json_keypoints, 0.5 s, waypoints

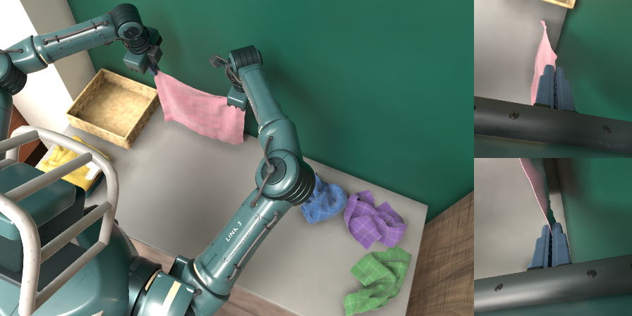R 591 -134 1071, 22 5 -98, 98 1 22, 2. L 588 134 1074, 22 -5 -97, 97 1 22, 2. Base. Camera -15 -329 1911, 46 15 -88, 39 -92 5
{"right": {"points": [565.1, -139.7, 1187.9, 580.3, -134.4, 1068.5, 601.6, -134.1, 1073.2]}, "left": {"points": [560.9, 139.7, 1190.7, 598.2, 133.8, 1076.3, 577.0, 133.5, 1071.4]}, "base": [0.0, 0.0, 0.000]}

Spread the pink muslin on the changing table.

{"right": {"points": [527.8, -140.2, 1158.4, 547.0, -134.2, 1039.7, 566.4, -134.0, 1044.6]}, "left": {"points": [524.3, 139.8, 1160.0, 564.2, 133.9, 1046.6, 544.7, 133.6, 1041.5]}}
